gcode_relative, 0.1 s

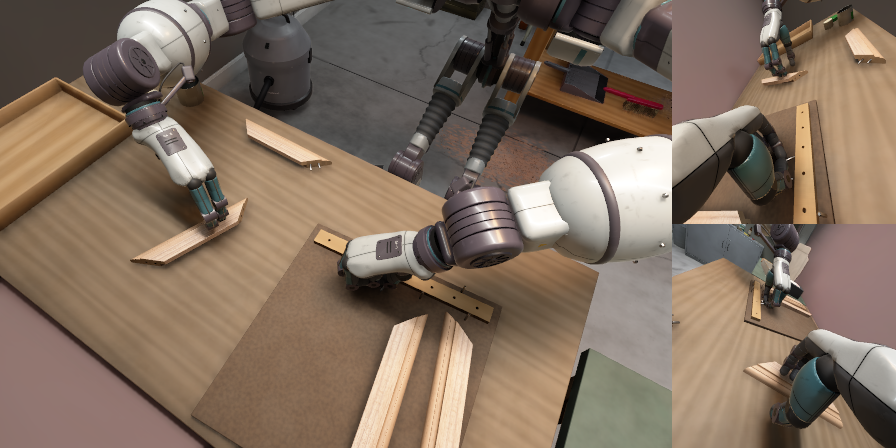R 832 -265 37, 4 10 -99, 34 93 11, 52, tips 21 22 154, 30 94 155, 6 95 155. L 797 68 13, -1 0 -100, -48 88 0, 0, tips 24 -49 133, 28 -66 135, 9 -54 82. Base. Camera 1097 162 640, -49 -28 -83, -53 85 3

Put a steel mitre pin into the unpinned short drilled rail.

T1 G91 G1 X0.0 Y0.0 Z0.0 A0.0 B0.0 C0.0 S49.2
T2 G91 G1 X0.1 Y-0.3 Z4.2
